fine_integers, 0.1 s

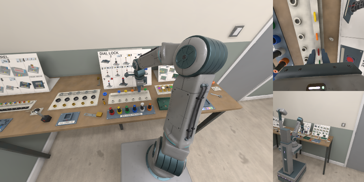R 505 64 50, 2 -1 -100, 100 1 2, 20. Base. Head -7 46. Camera 3 141 562, 69 -8 -72, -11 -99 0
50543,6356,5043,21996,22196,123,2027,0,0,0,-1148,8082

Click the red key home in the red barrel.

50448,6360,5027,22035,22233,228,27,-4,2,0,-1138,8083
